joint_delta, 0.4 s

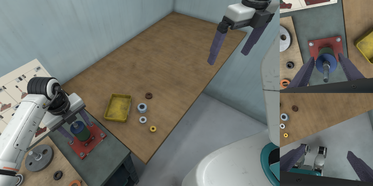R joints 151 27 -122 87 -39 97 -133, 410 -161 316, 0 0 -100, 0 -100 0, 128. L joints 126 71 -120 97 -78 94 -127, 432 427 105, 0 0 -100, 50 -87 0, 72. Torso joints 306. Base. Camera 95 249 658, 61 -16 -78, -31 -95 -6

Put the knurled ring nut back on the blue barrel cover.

L529484528476522555547500 B500500500
